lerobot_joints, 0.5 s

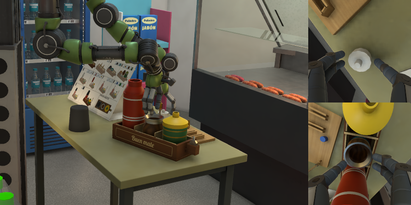R joints 8 -7 100 37 -77 112, 456 -207 153, 0 1 -100, -54 -84 -1, 56, tips 0 -37 146, 12 36 147, -12 35 147. L joints -12 28 35 -1 -90 -3, 549 126 31, 22 -6 -97, -94 25 -23, 64, tips 0 41 145, 12 -40 147, -12 -40 147. Torso joints 827. Base. Camera 212 -1893 666, 14 95 -28, 99 -13 5
{"right_j1.pos": 8.0, "right_j2.pos": -6.6, "right_j3.pos": 100.2, "right_j4.pos": 37.2, "right_j5.pos": -77.4, "right_j6.pos": 111.5, "right_grip.pos": 44, "right_thumb_x.pos": 0.0, "right_thumb_y.pos": -37.1, "right_thumb_z.pos": 145.9, "right_index_x.pos": 11.5, "right_index_y.pos": 36.1, "right_index_z.pos": 146.7, "right_middle_x.pos": -11.5, "right_middle_y.pos": 35.2, "right_middle_z.pos": 146.9, "left_j1.pos": -11.5, "left_j2.pos": 27.6, "left_j3.pos": 35.4, "left_j4.pos": -1.3, "left_j5.pos": -89.8, "left_j6.pos": -2.9, "left_grip.pos": 50, "left_thumb_x.pos": 0.0, "left_thumb_y.pos": 40.9, "left_thumb_z.pos": 145.3, "left_index_x.pos": 11.5, "left_index_y.pos": -39.9, "left_index_z.pos": 146.6, "left_middle_x.pos": -11.5, "left_middle_y.pos": -39.8, "left_middle_z.pos": 146.5, "t1.pos": 827.5, "forward.pos": 0.0, "left.pos": 0.0, "turn_left.pos": 0.0}

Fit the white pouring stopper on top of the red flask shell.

{"right_j1.pos": 8.7, "right_j2.pos": -6.6, "right_j3.pos": 100.9, "right_j4.pos": 37.3, "right_j5.pos": -78.3, "right_j6.pos": 111.5, "right_grip.pos": 44, "right_thumb_x.pos": 0.0, "right_thumb_y.pos": -37.4, "right_thumb_z.pos": 145.9, "right_index_x.pos": 11.5, "right_index_y.pos": 36.3, "right_index_z.pos": 147.3, "right_middle_x.pos": -11.5, "right_middle_y.pos": 34.9, "right_middle_z.pos": 146.9, "left_j1.pos": -11.5, "left_j2.pos": 28.1, "left_j3.pos": 33.9, "left_j4.pos": -1.3, "left_j5.pos": -88.8, "left_j6.pos": -2.8, "left_grip.pos": 45, "left_thumb_x.pos": 0.0, "left_thumb_y.pos": 35.8, "left_thumb_z.pos": 145.3, "left_index_x.pos": 11.5, "left_index_y.pos": -34.9, "left_index_z.pos": 146.6, "left_middle_x.pos": -11.5, "left_middle_y.pos": -34.8, "left_middle_z.pos": 146.5, "t1.pos": 827.5, "forward.pos": -0.1, "left.pos": 0.0, "turn_left.pos": 0.0}
